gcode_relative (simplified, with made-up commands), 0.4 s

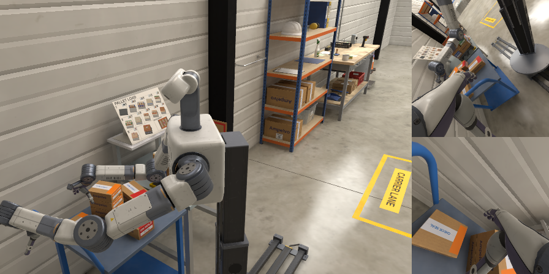R 572 -445 179, -9 -8 -99, 67 -74 -1, 96, tips 14 -27 114, 21 121 114, 4 122 116, -13 123 112, -28 118 91. L 607 58 329, 10 -8 -99, 72 70 2, 96, tips 15 28 114, 21 -121 114, 4 -122 115, -13 -122 112, -28 -118 91. Base. Camera 185 1130 1202, -15 -90 -41, -99 17 -1

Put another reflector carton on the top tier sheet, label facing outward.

T1 G91 G1 X34.2 Y27.3 Z-63.1 A0.4 B0.8 C5.6 S96.0
